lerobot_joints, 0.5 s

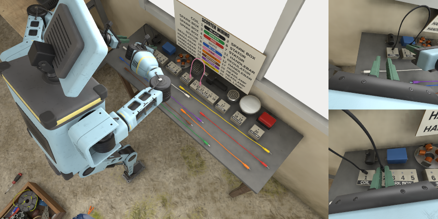R joints 96 1 -98 79 25 -68 86, 604 93 74, 75 14 -64, 18 -98 0, 10. L joints 101 61 -101 129 22 -59 79, 516 228 122, 76 -14 -63, -20 -98 -1, 18. Torso joints 449. Base. Camera 77 -663 1189, 23 35 -91, 70 -71 -10
{"right_j1.pos": 96.0, "right_j2.pos": 1.0, "right_j3.pos": -98.2, "right_j4.pos": 79.1, "right_j5.pos": 25.2, "right_j6.pos": -67.9, "right_j7.pos": 85.5, "right_grip.pos": 9, "left_j1.pos": 101.1, "left_j2.pos": 61.3, "left_j3.pos": -101.0, "left_j4.pos": 129.4, "left_j5.pos": 22.0, "left_j6.pos": -59.1, "left_j7.pos": 79.0, "left_grip.pos": 16, "t1.pos": 449.4, "forward.pos": 0.0, "left.pos": 0.0, "turn_left.pos": 0.0}

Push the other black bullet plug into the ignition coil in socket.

{"right_j1.pos": 94.7, "right_j2.pos": 0.6, "right_j3.pos": -98.6, "right_j4.pos": 77.9, "right_j5.pos": 24.0, "right_j6.pos": -66.9, "right_j7.pos": 85.8, "right_grip.pos": 0, "left_j1.pos": 101.1, "left_j2.pos": 61.3, "left_j3.pos": -101.0, "left_j4.pos": 129.5, "left_j5.pos": 22.1, "left_j6.pos": -59.1, "left_j7.pos": 78.9, "left_grip.pos": 16, "t1.pos": 449.4, "forward.pos": 0.0, "left.pos": -0.1, "turn_left.pos": 0.0}
